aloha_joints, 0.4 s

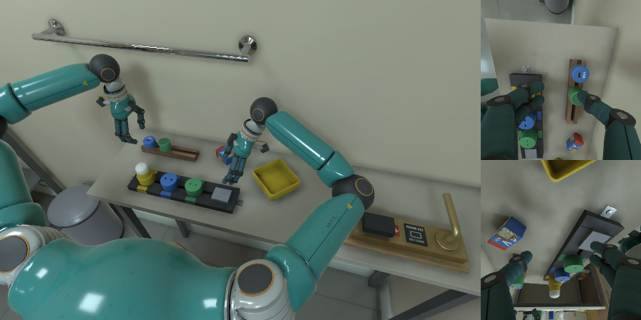R joints 93 60 -44 103 109 -89 -132, 465 -83 78, -14 45 -88, -95 -30 0, 89, tips 0 -54 146, 12 53 146, -12 53 147. L joints 133 75 -91 96 -68 92 43, 520 235 138, 4 0 -100, 99 -10 4, 50, tips 0 34 146, 12 -33 147, -12 -33 147. Torso joints 406. Base. Camera -41 -238 705, 65 14 -75, 18 -98 -4
[2.327, 1.304, -1.587, 1.670, -1.190, 1.607, 0.743, 0.40, 0.000, 0.034, 0.146, 0.012, -0.033, 0.147, -0.012, -0.033, 0.147, 1.618, 1.050, -0.769, 1.803, 1.910, -1.559, -2.298, 0.71, 0.000, -0.054, 0.146, 0.012, 0.053, 0.146, -0.012, 0.053, 0.147, 0.406, 0.000, 0.000, 0.000]

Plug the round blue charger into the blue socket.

[2.226, 1.217, -1.612, 1.502, -1.254, 1.515, 0.633, 0.40, 0.000, 0.035, 0.146, 0.012, -0.033, 0.147, -0.012, -0.033, 0.147, 1.620, 1.051, -0.768, 1.804, 1.912, -1.560, -2.296, 0.71, 0.000, -0.054, 0.146, 0.012, 0.053, 0.147, -0.012, 0.053, 0.147, 0.405, 0.000, 0.000, 0.000]
